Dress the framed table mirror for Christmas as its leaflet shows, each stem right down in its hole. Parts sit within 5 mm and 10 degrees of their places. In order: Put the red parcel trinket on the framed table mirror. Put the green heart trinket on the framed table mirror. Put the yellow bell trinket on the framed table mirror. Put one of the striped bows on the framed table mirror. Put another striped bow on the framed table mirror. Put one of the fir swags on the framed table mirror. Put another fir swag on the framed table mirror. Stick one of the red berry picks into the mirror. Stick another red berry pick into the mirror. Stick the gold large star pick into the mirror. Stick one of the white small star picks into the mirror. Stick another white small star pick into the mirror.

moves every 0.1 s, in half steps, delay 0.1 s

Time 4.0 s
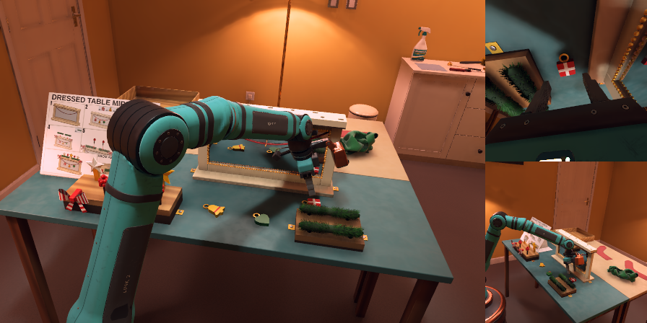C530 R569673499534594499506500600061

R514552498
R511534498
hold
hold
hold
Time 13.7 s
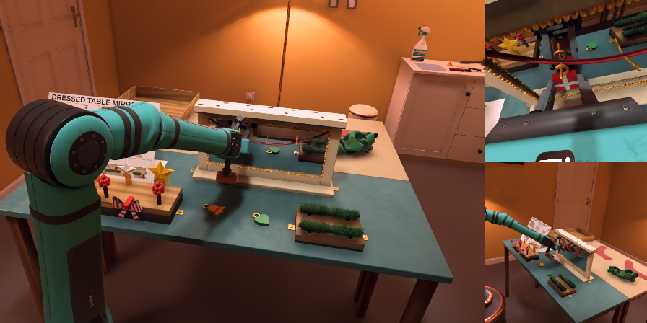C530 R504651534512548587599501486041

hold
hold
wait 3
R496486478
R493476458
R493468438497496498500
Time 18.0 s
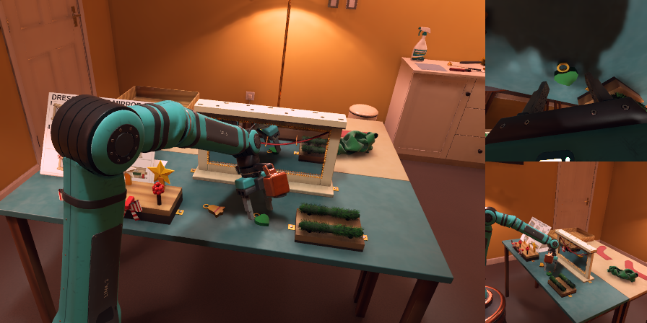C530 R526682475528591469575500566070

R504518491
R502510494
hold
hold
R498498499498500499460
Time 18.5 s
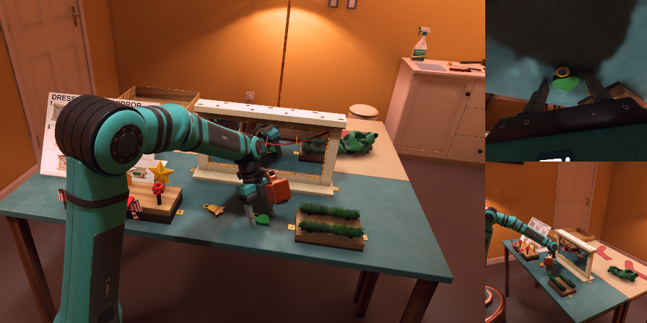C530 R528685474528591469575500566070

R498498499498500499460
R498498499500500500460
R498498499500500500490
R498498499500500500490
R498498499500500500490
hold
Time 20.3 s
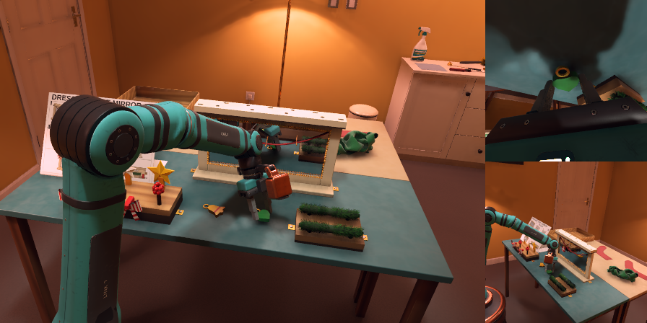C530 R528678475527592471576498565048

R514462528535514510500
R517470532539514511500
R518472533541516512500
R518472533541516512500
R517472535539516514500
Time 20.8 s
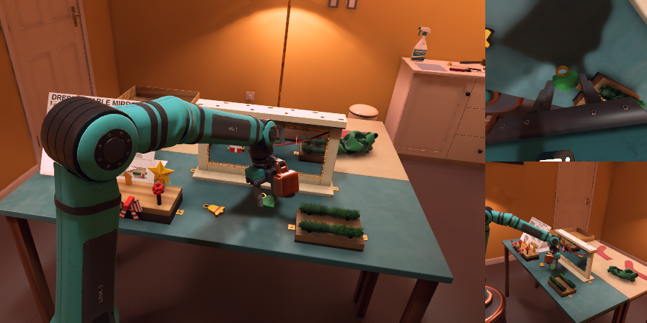C530 R532670482516599496583489554048

R515472533538516513500
R517472535538516513500
R518472533539516511500
R520470534541516512500
R520470534539518511500
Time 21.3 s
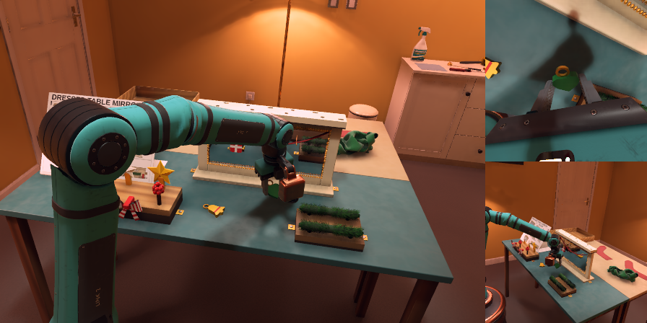C530 R536665490508597524591483538048

R520468534538518513500
R520468534539518511500
R523466534539518511500
R523466534539518511500
R523466534539518511500
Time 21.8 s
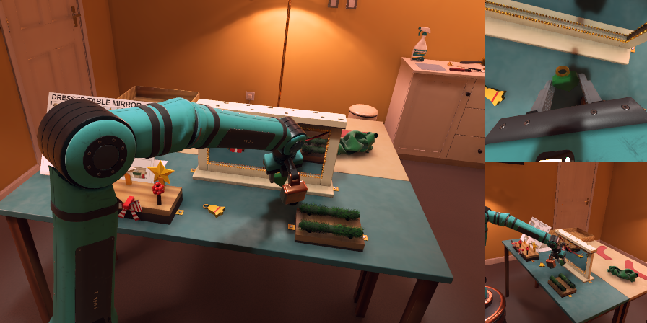C530 R542658498505585552597483519048

R523468534539518511500
R524468535538520513500
R524468535538520513500
R524468535538520513500
R524470535538518513500
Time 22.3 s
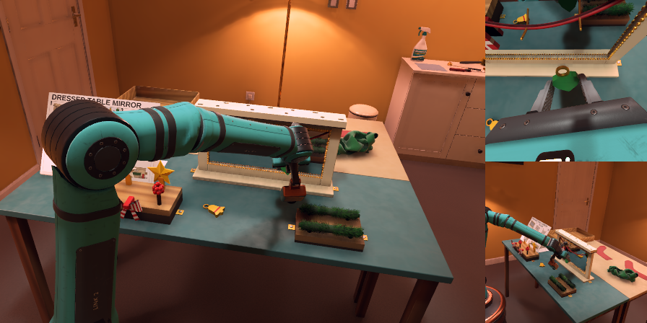C530 R548650507508565576600490498048

R527472534535518513500
R525480538527516510500
R520486537520512507500
R511492525512508504500
hold
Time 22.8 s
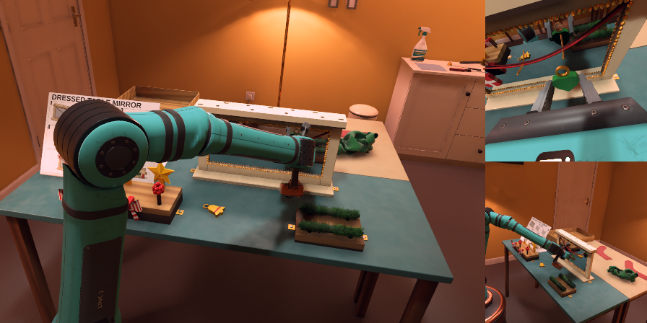C530 R554647515513550586599499486048

hold
hold
hold
R499498512
R500500524
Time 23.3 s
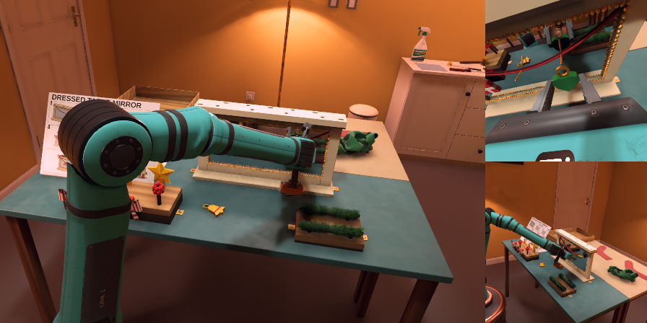C530 R554646516513548587599500485048

R501504533
R501504533500498497500
R501506533
R502508531
R502510524
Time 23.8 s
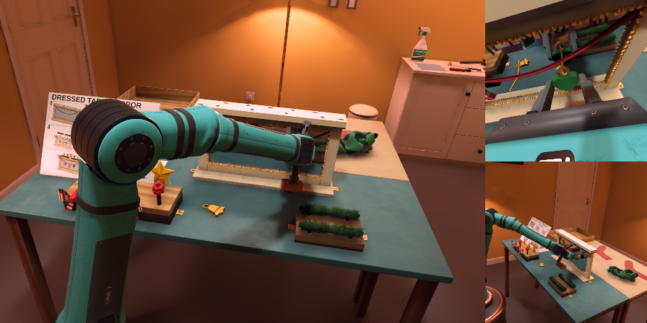C530 R555649525513549586599499486048

R499508514
R498506506
hold
hold
R498500499500500500515
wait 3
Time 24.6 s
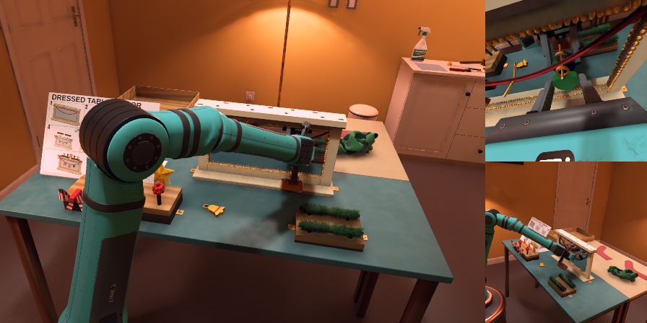C530 R555650526513548587599499486048

hold
hold
hold
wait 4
R497494498
hold
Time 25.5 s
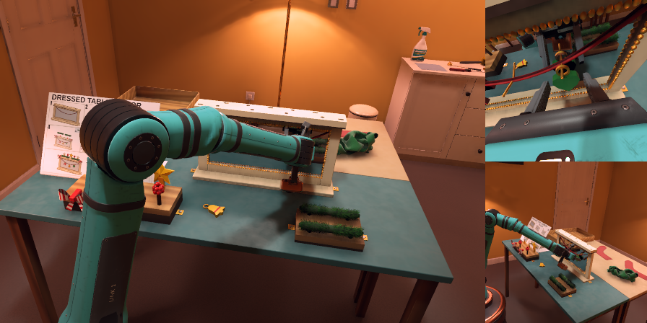C530 R556650526513549586599499486063

hold
hold
R496486482
R493476463
R484468444497498498500
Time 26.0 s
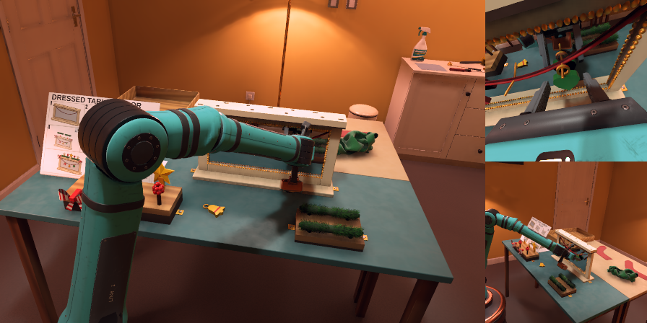C530 R555648522513549586599499486063

R473472441492494497500
R456488448484486491500
R440504459477480488500
R433516469470474483500
R433520474467474484500
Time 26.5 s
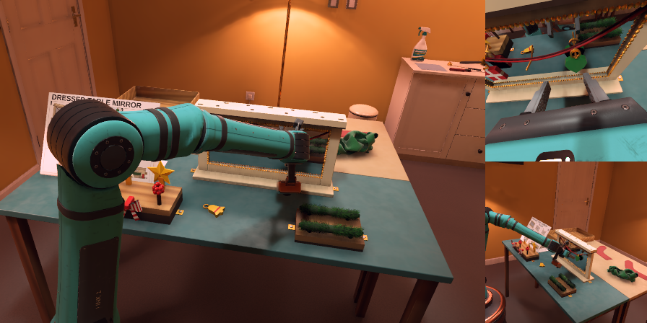C530 R545647513507559580600491498063

R434524475467474484500
R434524475469474485495
R433522474469474485500
R434520472469474485500
R433520474469474485500
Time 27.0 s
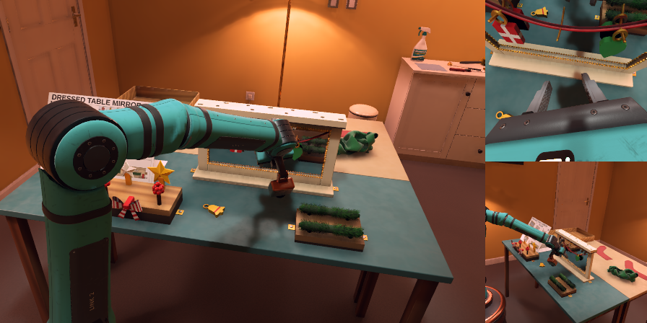C530 R530653507501577564596481522058

R436520473469472485500
R434520472469472485500
R436520473467474484500
R436520473467476484500
R438520473467476484500
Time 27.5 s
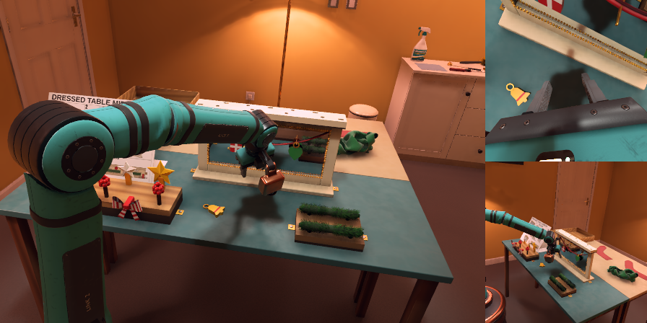C530 R514659501501592540585478549058

R439520471467474484500
R439518471467474484500
R439518471467476484500
R441518472467476484500
R441518472469476485500
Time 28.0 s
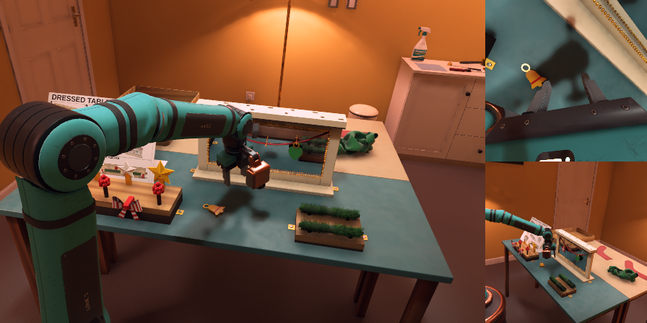C530 R502663495507598518572483567058

R442518475469476485500
R443516473467476484500
R444518475467476484500
R447522474469476485500
R453526473472478484500
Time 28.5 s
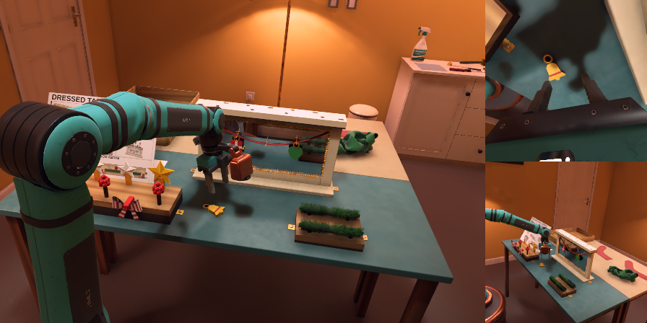C530 R488669489519598493554495584058

R470536476478484489500
R488546482487490493500
R504554488
R510550490
R507532493
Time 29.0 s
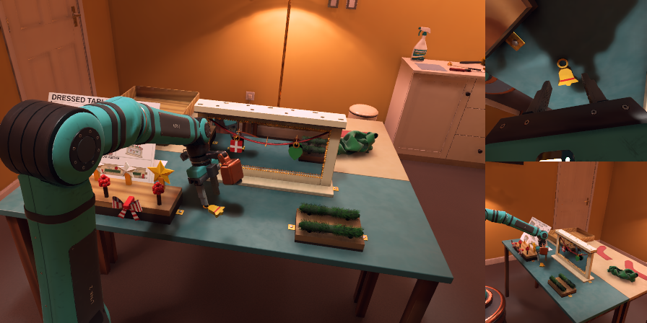C530 R486679486524596487548500588058

hold
R500500500
hold
hold
hold
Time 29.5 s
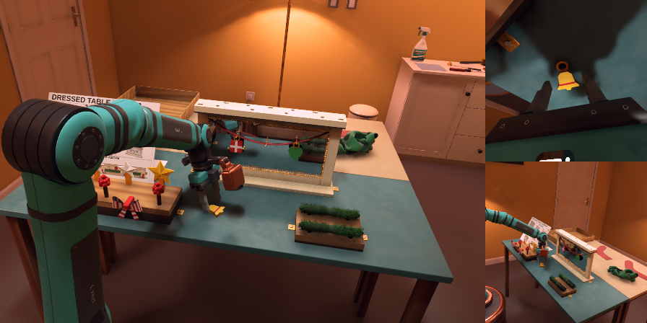C530 R487681486524596487548500587058

hold
R501498498
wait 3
R501510496498500499500
R505522494
R506526492
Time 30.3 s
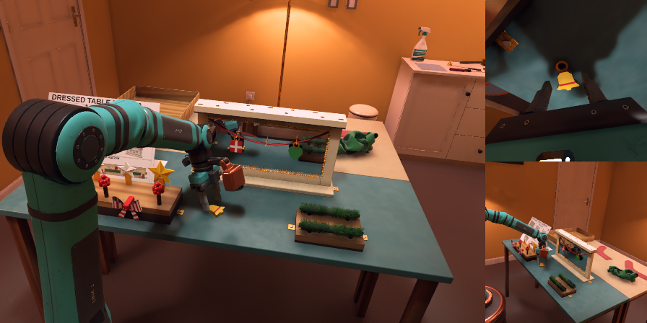C530 R487683486524596486548500587058

R505520494
R502510494
R501504498
hold
R500498500500500500460
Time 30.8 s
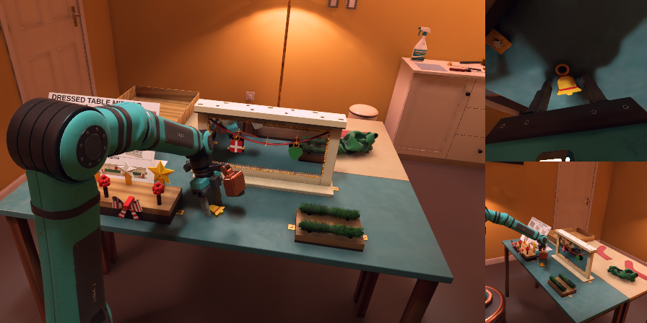C530 R488686485524596486548500587058

R498498499500500500460
R498498499500500500460
R498498499500500500490
R500498497500500500490
R500498497500500500490
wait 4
R498476499
R500454500502500501500
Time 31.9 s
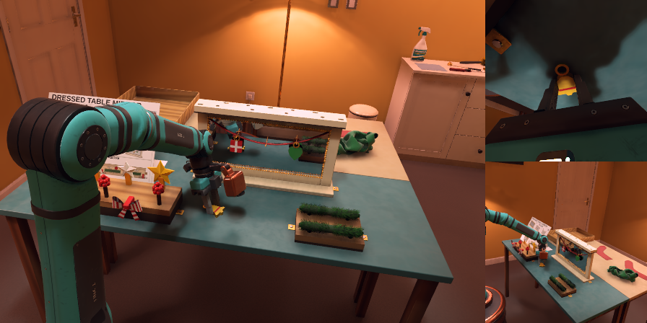C530 R488685485524596486548501587032

R505440506509506504500
R513444512519510511500
R520456520528516516500
R525468523532518518500
R526478526533518519500
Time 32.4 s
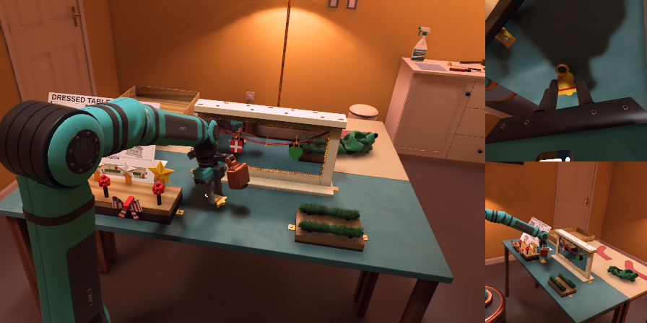C530 R491675488517599497555493583032

R526480526536518519500
R526480526536520519500
R526480526536520519500
R527482527536520519500
R527480527536520519500
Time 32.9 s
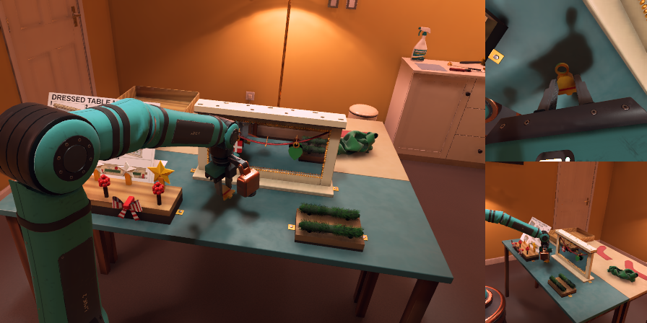C530 R497671494503597523569481570032

R528478526534522517500
R530478527533522519500
R529478528533522519500
R529478528536522519500
R530476527534522517500
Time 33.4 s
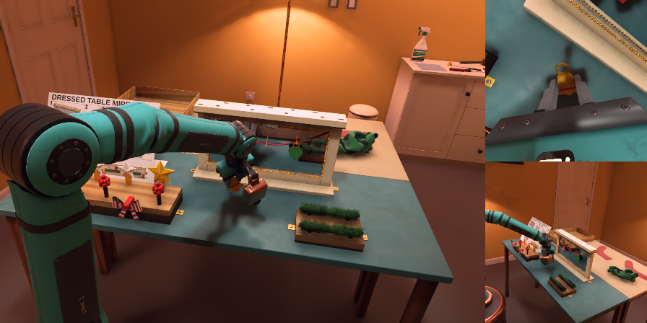C530 R504666501495587548583476551032

R533476526535522516500
R534476527534524517500
R534476527534524517500
R534474527533526516500
R533474526533524516500
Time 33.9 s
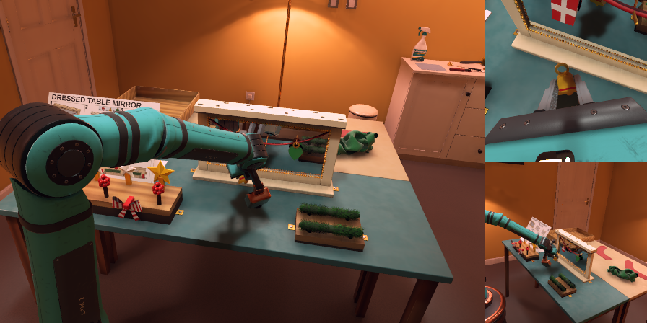C530 R512661507495570571593478528032

R534474525533526516500
R535474523532526518500
R534472525532526518500
R534470525533524519500
R536470526532524518500
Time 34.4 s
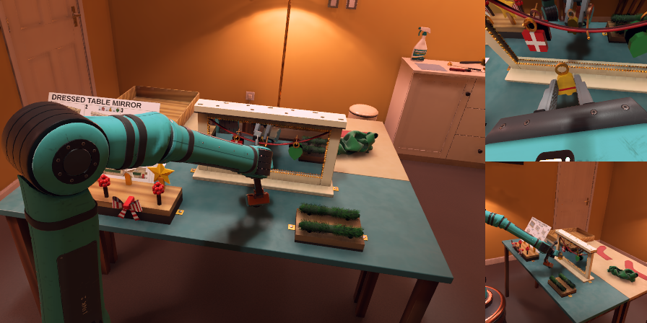C530 R520656513503550587599487504032

R537472524530524517500
R533478529525520513500
R527486532520516510500
R515492523
hold
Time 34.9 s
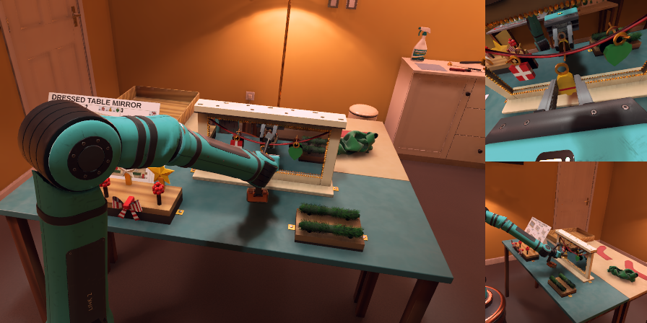C530 R528652520513532594599499487032

hold
R497496498500500500500
hold
R499498502
R499500512
R499504522502500501500
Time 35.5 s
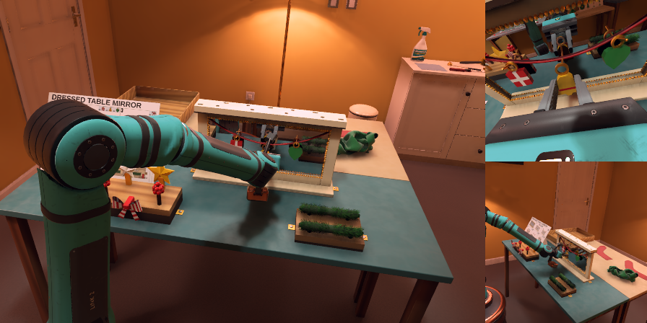C530 R529651521513532594599500486032

R501506530
R502506531
R502504531
R502506528
R501508523
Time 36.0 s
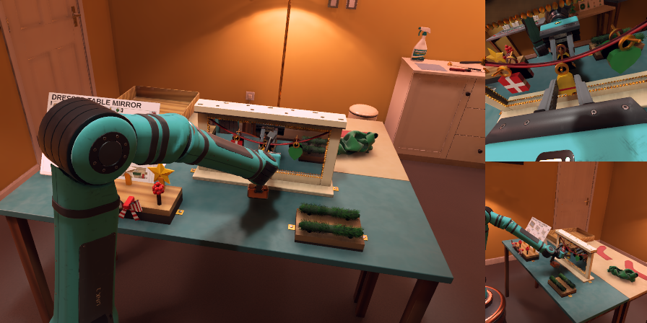C530 R529654529513531594599501486032

R499510514
R500508507
hold
hold
hold
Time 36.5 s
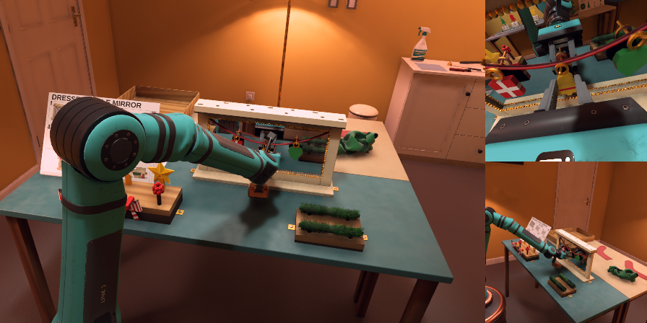C530 R530655531513531594599501486032

R498498499500500500526
hold
hold
hold
hold
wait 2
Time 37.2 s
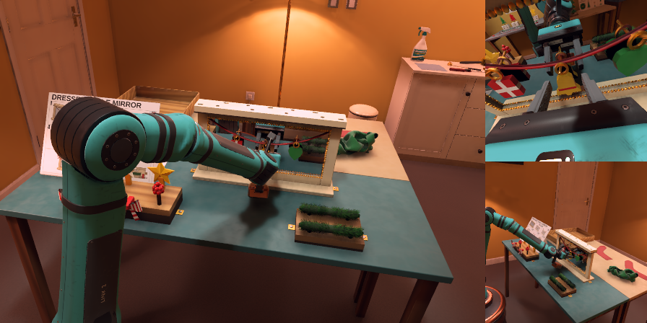C530 R530655531513531594599501486058

hold
R497496498
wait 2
R494490478
R490482456
R479474438498498496500
R464470434497492490500
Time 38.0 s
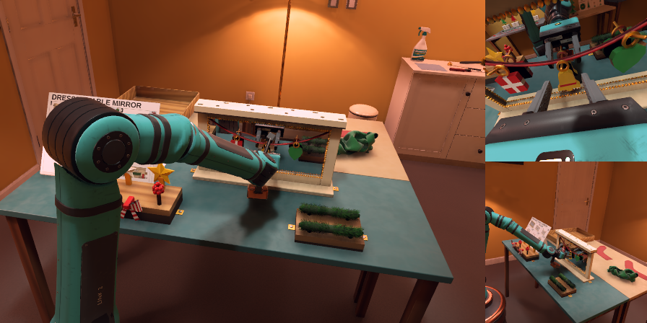C530 R528653525513531594599500486058

R435470436495484484500
R410468437493476475500
R395470441489472470500
R392474444489470467500
R394480448489468467500
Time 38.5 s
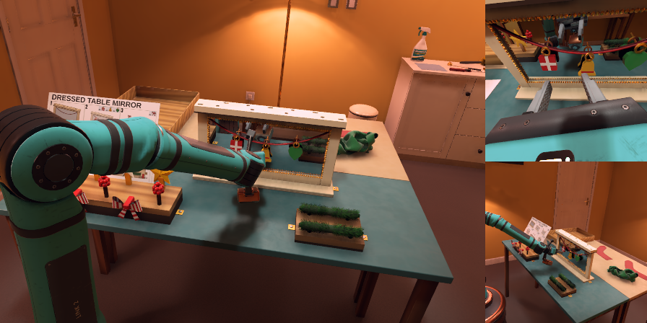C530 R509647511503536593598481504058

R398484451491468469500
R400488455491468469500
R401488456492468470500
R404490458492468470500
R405490461492468470500
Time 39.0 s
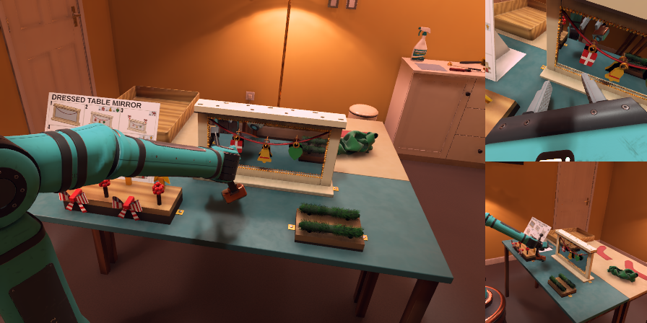C530 R486644501490543590586459529058

R408492463492466470500
R409492466494466471478
R413492470494466471500
R413492474494466471500
R414492475494464471500
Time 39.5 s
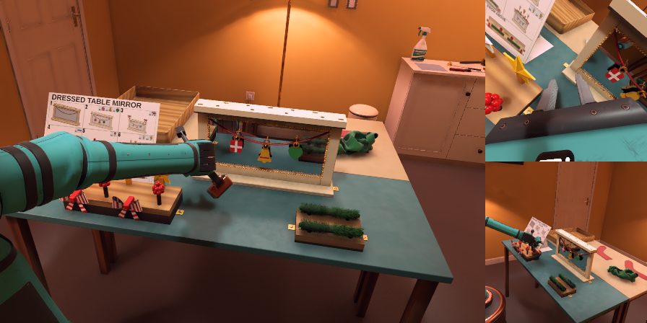C530 R465643494479552583563442552036

R415490478496464472500
R416490479496464472500
R415490481497464473500
R417490482497464473500
R417490482497464473500
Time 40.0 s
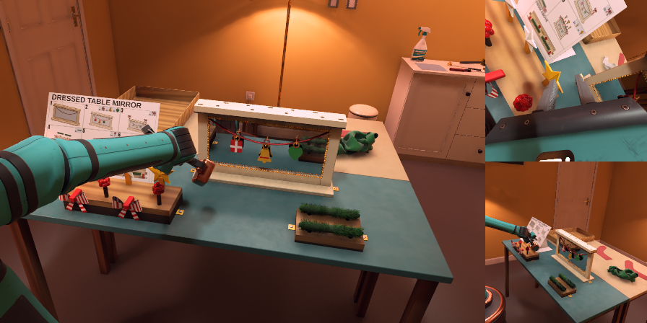C530 R446641490470561574532434568036

R417490482496464472500
R415492481496464472500
R415492481497464473500
R415492481497464473500
R416492479497464473500
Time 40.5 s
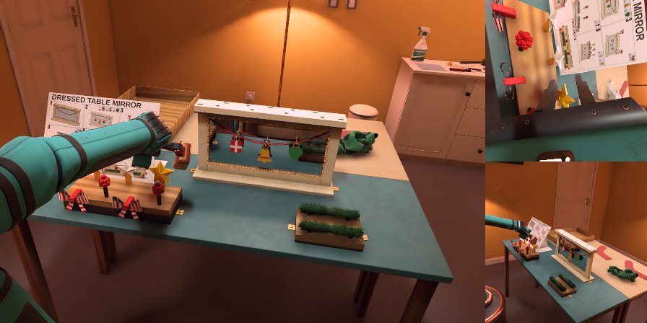C530 R426640486465570562496433574036

R419494479498466472500
R421494480500466473500
R424496479500466473500
R426500479498466472500
R429502478499466470500
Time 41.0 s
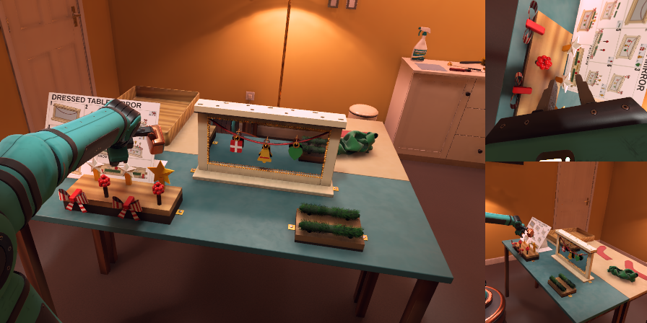C530 R408639482467579552461439569036

R432504481501468468500
R437508484502468470500
R443514486501468468500
R449518488499468470500
R454522492501468468500
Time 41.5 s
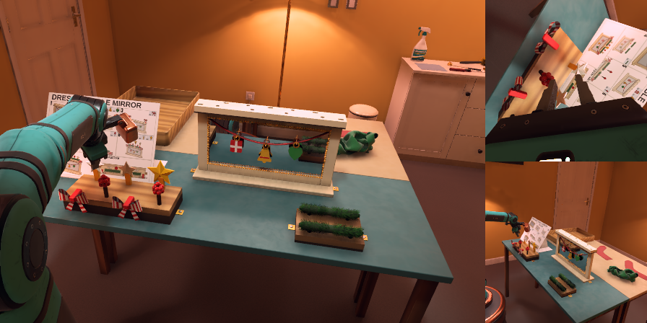C530 R394642479477586544431453555036

R457526494501470468500
R464530496499470467500
R467534498499472467500
R472536502499472467500
R475538504499472467500
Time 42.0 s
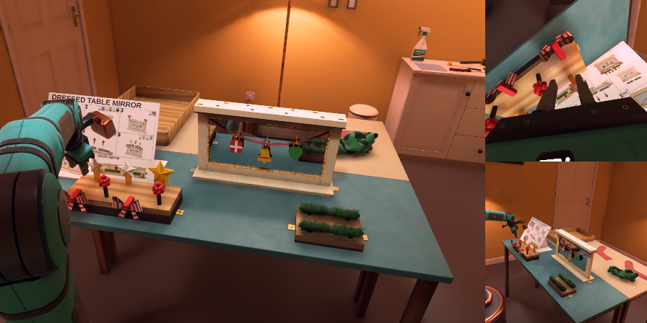C530 R386650478490591540410475536036

R476544505497472466500
R481546506499472467500
R484548505498476472500
R490542503498482479500
R496530502
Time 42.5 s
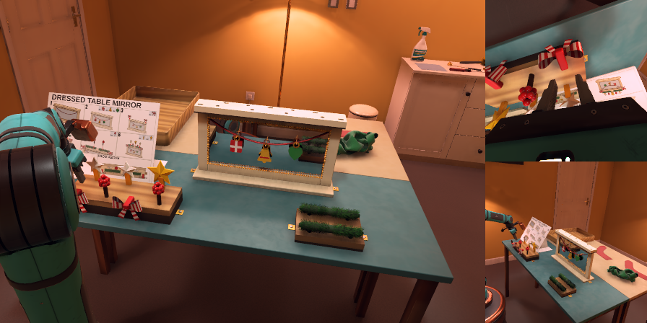C530 R381660480505592538401498517036

hold
hold
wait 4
R502498497
hold
hold
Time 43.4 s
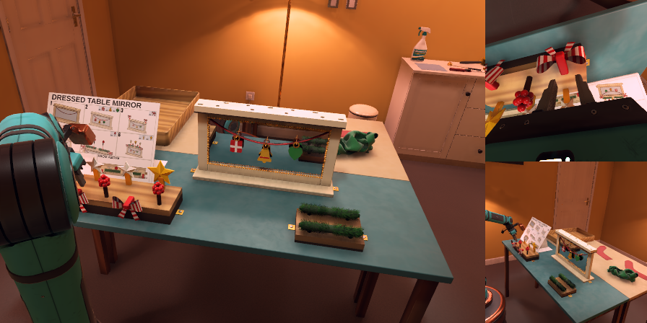C530 R382662480506593538401500515036

R501498498
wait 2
R501516498
R501534498501498498500
R501546498
R501540498
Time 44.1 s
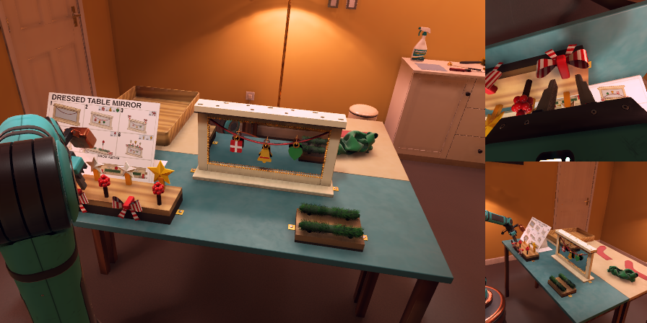C530 R382668480506592538401500515036

R501524498
hold
hold
hold
R500498497500500500464
